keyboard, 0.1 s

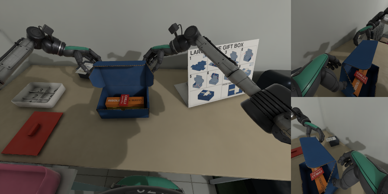R 13 330 465, -50 78 -37, -59 1 81, 51, tips 15 14 124, 21 80 125, 4 80 125, -12 81 122, -27 83 109. L -239 327 455, 52 78 -34, -55 -1 -84, 52, tips 15 -14 125, 21 -80 125, 4 -80 125, -12 -81 122, -28 -83 110. Base. Head 3 45. Camera 1332, 0 76 65, 100 0 0

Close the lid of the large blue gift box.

R> a6 f6 s9 i2 L> d6 f6 s8 i3
